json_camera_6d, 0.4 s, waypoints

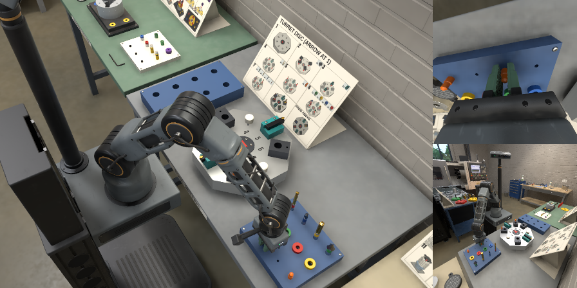R 148 289 1186, -1 63 78, -52 -67 53, 13. Base. Camera 1153, 2 -62 -78
{"arm": {"position": [0.148, 0.289, 1.186], "rotation": [-0.855, 0.397, -0.333, -0.518, -0.671, 0.531], "gripper": 0.013}, "base": [0.000, 0.000, 0.000]}

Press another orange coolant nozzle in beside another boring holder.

{"arm": {"position": [0.148, 0.281, 1.176], "rotation": [-0.855, 0.397, -0.332, -0.518, -0.671, 0.531], "gripper": 0.000}, "base": [0.000, 0.000, 0.000]}
